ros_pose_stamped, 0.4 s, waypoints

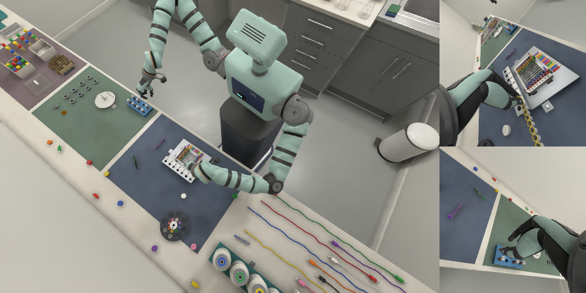R 398 -407 191, 0 0 -100, 96 -29 0, 8, tips 12 24 105, 13 53 105, 5 36 63. L 502 16 95, 0 4 -100, -21 98 4, 0, tips 13 -32 105, 14 -44 106, 6 -37 56. Base. Camera 593 294 1012, -27 -27 -92, -68 73 -2
right_pose: {position: {x: 0.3977, y: -0.4074, z: 0.1910}, orientation: {x: -0.803, y: -0.596, z: -0.001, w: 0.002}}
right_gripper: {position: 0.0078}
right_thumb: {thumb_x: 0.0122, thumb_y: 0.0245, thumb_z: 0.1049}
right_index: {index_x: 0.0132, index_y: 0.0534, index_z: 0.1050}
right_middle: {middle_x: 0.0048, middle_y: 0.0364, middle_z: 0.0626}
left_pose: {position: {x: 0.5021, y: 0.0163, z: 0.0948}, orientation: {x: -0.107, y: 0.994, z: 0.019, w: 0.001}}
left_gripper: {position: 0.0000}
left_thumb: {thumb_x: 0.0127, thumb_y: -0.0318, thumb_z: 0.1045}
left_index: {index_x: 0.0138, index_y: -0.0440, index_z: 0.1056}
left_middle: {middle_x: 0.0056, middle_y: -0.0366, middle_z: 0.0560}
base: {forward: 0.0000, left: 0.0000, turn_left: 0.000}

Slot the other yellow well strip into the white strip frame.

right_pose: {position: {x: 0.3974, y: -0.4029, z: 0.1929}, orientation: {x: -0.803, y: -0.596, z: 0.000, w: 0.000}}
right_gripper: {position: 0.0080}
right_thumb: {thumb_x: 0.0122, thumb_y: 0.0252, thumb_z: 0.1050}
right_index: {index_x: 0.0131, index_y: 0.0531, index_z: 0.1050}
right_middle: {middle_x: 0.0052, middle_y: 0.0364, middle_z: 0.0619}
left_pose: {position: {x: 0.5028, y: 0.0205, z: 0.0953}, orientation: {x: -0.107, y: 0.994, z: 0.017, w: 0.001}}
left_thumb: {thumb_x: 0.0137, thumb_y: -0.0389, thumb_z: 0.1023}
left_index: {index_x: 0.0143, index_y: -0.0422, index_z: 0.1045}
left_middle: {middle_x: 0.0055, middle_y: -0.0365, middle_z: 0.0566}
base: {forward: -0.0018, left: -0.0283, turn_left: -0.059}
